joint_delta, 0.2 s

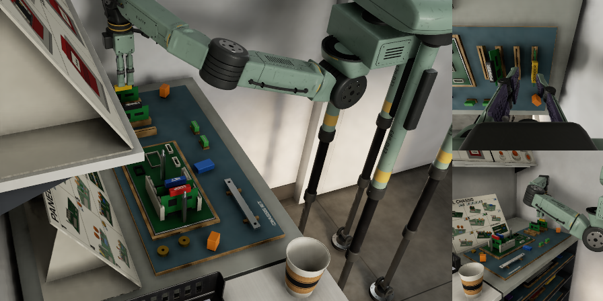R joints -6 108 89 75 72 96 110, 723 -321 132, -1 1 -100, 0 -100 -1, 32. Torso joints 557. Base. Camera 1024 915 932, -36 -68 -64, -91 41 8

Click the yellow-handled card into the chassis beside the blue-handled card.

R527493508480509492496500 B500500500
